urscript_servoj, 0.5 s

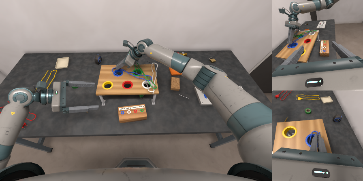R joints 63 12 -71 72 -102 53 -26, 727 123 171, 18 65 -73, 96 -27 0, 4. L joints -5 42 6 127 -84 69 -47, 451 207 246, 28 -87 -41, -95 -31 0, 128. Torso joints 829. Base. Head 0 54. Camera 128 1 743, 58 0 -82, 0 -100 0
servoj([1.1015, 0.2177, -1.2336, 1.2504, -1.7777, 0.9291, -0.4529]) # right
rq_move(248) # right
servoj([-0.0832, 0.7244, 0.1046, 2.2241, -1.4702, 1.2103, -0.8209]) # left
rq_move(0) # left
set_torso([0.829])
set_base([0.000, 0.000, 0.0000])
set_head([0.0004, 0.9504])

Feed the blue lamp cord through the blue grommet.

servoj([1.0913, 0.2235, -1.2265, 1.2522, -1.7701, 0.9164, -0.4678]) # right
rq_move(255) # right
set_base([0.000, 0.000, -0.0002])
set_head([0.0004, 0.9480])
